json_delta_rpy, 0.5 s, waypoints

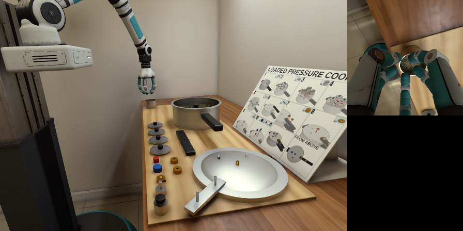R 426 435 107, 0 0 -100, 32 -95 0, 30, tips 0 -23 147, 22 -7 147, 14 18 147, -13 19 147, -22 -7 146. Base. Camera 375 -828 328, 16 94 -30, 98 -18 -4

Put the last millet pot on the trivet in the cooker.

{"arm": {"position": {"x": -0.4, "y": -0.1, "z": -44.7}, "thumb": {"thumb_x": 0.0, "thumb_y": 1.0, "thumb_z": 0.0}, "index": {"index_x": -0.6, "index_y": 0.1, "index_z": 0.0}, "middle": {"middle_x": -0.3, "middle_y": -0.2, "middle_z": 0.0}, "ring": {"ring_x": -0.1, "ring_y": -0.7, "ring_z": 0.0}, "little": {"little_x": -0.1, "little_y": -0.1, "little_z": 0.0}}}
